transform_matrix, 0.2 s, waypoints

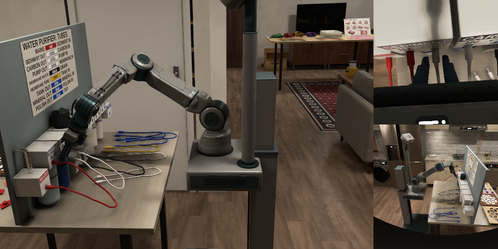R 623 298 198, 51 1 -86, 0 -100 -1, 24. Base. Camera 23 1564 768, 10 -94 -33, -100 -9 -4
matrix: 0.861 -0.004 0.508 0.623 -0.009 -1.000 0.006 0.298 0.508 -0.010 -0.861 0.198; gripper: 0.024
base: 0.000 0.000 0.000

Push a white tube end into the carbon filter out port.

matrix: 0.863 -0.008 0.505 0.601 -0.012 -1.000 0.004 0.281 0.505 -0.009 -0.863 0.222
base: 0.000 0.000 -0.001
